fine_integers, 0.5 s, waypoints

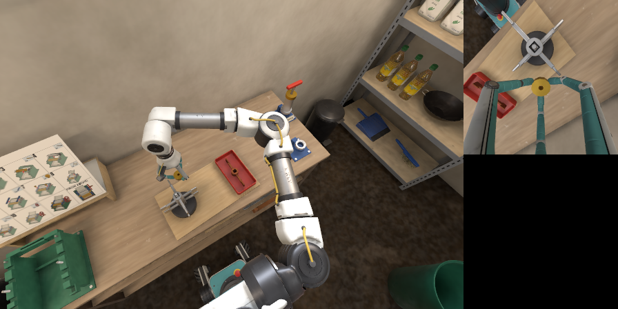R 540 -5 175, 0 0 -100, 92 38 0, 35, tips 0 -24 198, 21 12 199, -20 12 199. Camera 133 -37 1001, 41 -22 -88, -48 -88 0
54021,-499,17515,17422,26078,-10,3503,0,-2393,19828,2074,1238,19928,-2041,1199,19890

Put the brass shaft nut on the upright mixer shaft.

46769,3502,21319,12112,28996,-31,2052,0,-489,19292,-445,-280,18897,450,-211,18895
